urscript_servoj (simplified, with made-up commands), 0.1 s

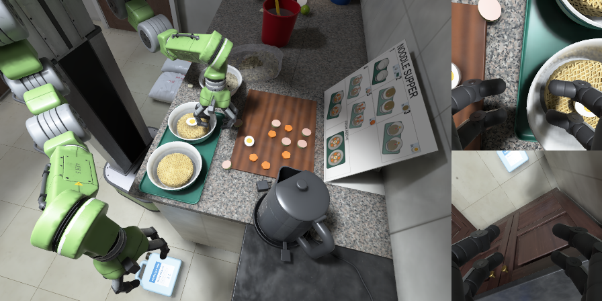R joints 27 1 73 43 131 136 28, 534 -424 914, 16 -5 -99, 28 96 0, 59, tips 18 -38 147, 18 37 147, -18 37 147, -18 -37 147. L joints -19 -22 82 53 59 -134 89, 475 23 871, 7 -19 -98, -95 -31 0, 42, tips 18 29 131, 18 -29 131, -18 -29 131, -18 29 131. Torso joints 654. Base. Camera 714 -385 1488, -23 46 -86, 89 45 1
right: servoj([0.4799, 0.0144, 1.2711, 0.7478, 2.2880, 2.3699, 0.4946])
right: rq_move(136)
right: set_thumb([0.018, -0.038, 0.147])
right: set_index([0.018, 0.037, 0.147])
right: set_middle([-0.018, 0.037, 0.147])
right: set_ring([-0.018, -0.037, 0.147])
left: servoj([-0.3235, -0.3807, 1.4329, 0.9210, 1.0296, -2.3342, 1.5560])
left: rq_move(171)
left: set_thumb([0.018, 0.029, 0.131])
left: set_index([0.018, -0.029, 0.131])
left: set_middle([-0.018, -0.029, 0.131])
left: set_ring([-0.018, 0.029, 0.131])
set_torso([0.654])
set_base([0.000, 0.000, 0.0000])

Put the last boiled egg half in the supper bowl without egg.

right: servoj([0.4811, 0.0127, 1.2735, 0.7476, 2.2876, 2.3721, 0.4923])
right: rq_move(134)
right: set_index([0.018, 0.038, 0.147])
right: set_middle([-0.018, 0.038, 0.147])
right: set_ring([-0.018, -0.038, 0.147])
left: servoj([-0.3079, -0.0811, 1.2977, 0.7059, 0.9705, -2.3577, 1.4770])
left: set_thumb([0.018, 0.029, 0.130])
left: set_middle([-0.018, -0.029, 0.130])
set_base([0.000, 0.000, 0.0001])
